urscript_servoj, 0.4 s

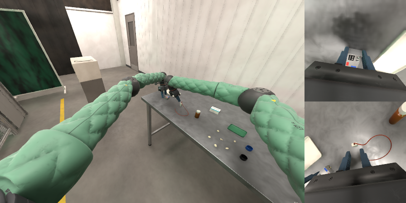R joints 90 11 -97 69 68 -98 123, 957 9 80, 21 -43 -88, -90 -44 -1, 28. L joints 90 9 -118 27 126 -80 74, 1087 156 17, -9 -16 -98, 87 -49 0, 39. Torso joints 640. Camera 154 25 568, 80 23 -55, 27 -96 0
servoj([1.5686, 0.1857, -1.6995, 1.2125, 1.1810, -1.7131, 2.1435]) # right
rq_move(190) # right
servoj([1.5772, 0.1497, -2.0635, 0.4741, 2.2014, -1.3946, 1.2979]) # left
rq_move(164) # left
set_torso([0.640])

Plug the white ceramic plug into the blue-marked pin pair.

servoj([1.5624, 0.0860, -1.8721, 1.1748, 0.9865, -1.8095, 2.2220]) # right
servoj([1.5692, 0.1381, -2.0819, 0.4531, 2.2171, -1.3887, 1.2851]) # left
rq_move(254) # left
set_torso([0.648])
